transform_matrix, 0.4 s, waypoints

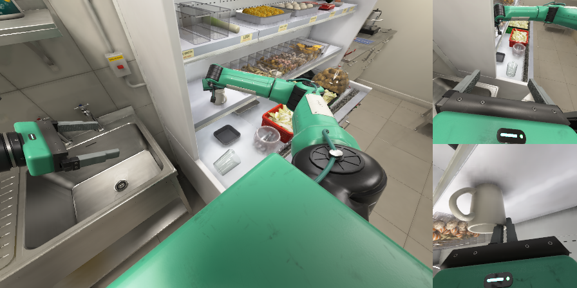R 738 -522 410, 59 -36 -73, 50 86 -2, 8. L 477 23 595, 15 -84 -51, -99 -13 -9, 110. Camera 115 -49 865, 49 -40 -77, -63 -78 0
right matrix: -0.634 0.505 0.586 0.738 0.353 0.863 -0.361 -0.522 -0.688 -0.022 -0.726 0.410; gripper: 0.008
left matrix: -0.010 -0.988 0.154 0.477 -0.522 -0.126 -0.843 0.023 0.853 -0.089 -0.515 0.595; gripper: 0.110

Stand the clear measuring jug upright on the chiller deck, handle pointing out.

right matrix: -0.634 0.505 0.585 0.735 0.355 0.863 -0.360 -0.521 -0.687 -0.021 -0.726 0.414; gripper: 0.026
left matrix: -0.010 -0.988 0.154 0.477 -0.522 -0.126 -0.844 0.022 0.853 -0.089 -0.514 0.595
